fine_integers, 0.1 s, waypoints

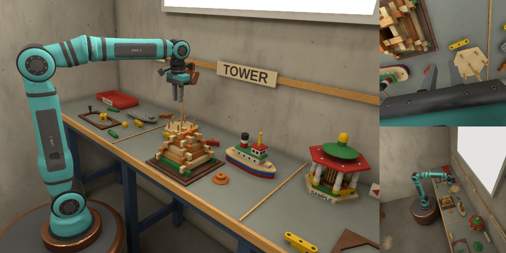R 584 38 238, 1 -1 -100, -38 92 -2, 26. Base. Camera 155 -1129 636, 36 85 -40, 93 -38 4
58428,3813,23825,-6083,30729,-252,2622,0,0,0

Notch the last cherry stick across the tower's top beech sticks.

59451,12929,23741,-4642,30486,-312,2622,-4,1,0
